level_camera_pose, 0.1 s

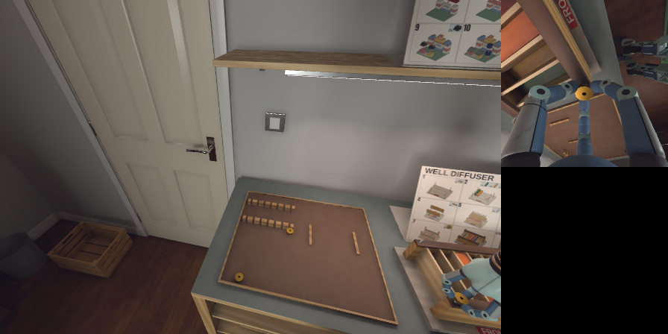R 539 577 206, 0 100 0, -92 0 -40, 22, tips 0 -19 146, 16 9 146, -17 9 146. Base. Camera 1574, 0 60 80, 100 0 0
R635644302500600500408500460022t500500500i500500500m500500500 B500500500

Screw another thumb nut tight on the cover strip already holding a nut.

R635645302500600500408500460007t500505498i494496497m506496497
